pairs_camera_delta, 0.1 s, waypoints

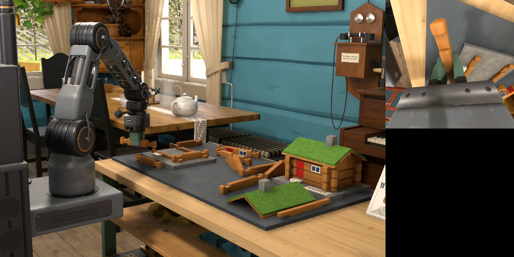R -207 49 1892, 0 98 19, 48 -16 86, 17. Base. Camera 487, 0 -98 -19

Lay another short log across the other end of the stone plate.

position x=+13 y=+0 z=+8 rotation rx=+0.1 ry=-8.1 rz=-1.6 grip=-17 | base forward=+0 left=+0 turn_left=+0.0
